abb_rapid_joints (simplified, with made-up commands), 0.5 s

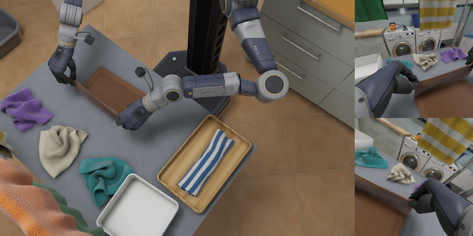R joints 47 62 -75 100 40 -67 48, 575 -144 111, 13 21 -97, 99 2 14, 0, tips 15 39 125, 21 52 126, 3 48 125, -13 47 122, -28 49 109. L joints 52 74 -94 99 52 -37 70, 566 89 110, 11 -56 -82, -99 -1 -13, 0, tips 15 -42 125, 21 -49 125, 7 -51 127, -13 -47 122, -28 -49 109. Torso joints 542. Base. Camera 766 494 1099, -30 -23 -93, -61 79 0
T_ROB_R: MoveAbsJ [47.1,61.6,-75.0,99.6,39.9,-67.3,47.6], v10, fine, tool0;
T_ROB_R: g_MoveTo 0.0;
T_ROB_R: Set_thumb [14.8,39.0,124.7];
T_ROB_R: Set_index [21.5,51.6,126.1];
T_ROB_R: Set_middle [2.7,47.9,124.5];
T_ROB_R: Set_ring [-12.5,47.3,121.7];
T_ROB_R: Set_little [-28.1,48.6,109.3];
T_ROB_L: MoveAbsJ [52.2,74.3,-94.4,99.4,52.3,-36.6,69.6], v10, fine, tool0;
T_ROB_L: g_MoveTo 0.0;
T_ROB_L: Set_thumb [15.1,-42.0,124.6];
T_ROB_L: Set_index [20.6,-48.6,124.9];
T_ROB_L: Set_middle [7.4,-51.3,126.7];
T_ROB_L: Set_ring [-12.9,-46.7,121.8];
T_ROB_L: Set_little [-28.0,-49.2,109.4];
Set_torso [541.6];
Set_base [0.0,0.0,0.0];

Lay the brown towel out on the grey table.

T_ROB_R: MoveAbsJ [68.1,46.8,-91.2,118.5,17.6,-56.9,48.5], v200, fine, tool0;
T_ROB_R: Set_thumb [19.9,75.5,105.4];
T_ROB_R: Set_index [18.6,28.5,115.0];
T_ROB_R: Set_middle [4.7,40.2,120.3];
T_ROB_R: Set_ring [-12.6,47.2,121.7];
T_ROB_R: Set_little [-28.0,48.6,109.3];
T_ROB_L: MoveAbsJ [66.5,54.2,-102.7,118.0,11.7,-42.3,77.2], v200, fine, tool0;
T_ROB_L: g_MoveTo 0.5;
T_ROB_L: Set_thumb [20.1,-78.2,104.6];
T_ROB_L: Set_index [19.3,-31.1,116.1];
T_ROB_L: Set_middle [4.8,-37.7,119.3];
T_ROB_L: Set_ring [-12.9,-46.6,121.8];
T_ROB_L: Set_little [-27.9,-49.7,109.3];
Set_base [-0.1,0.2,0.0];
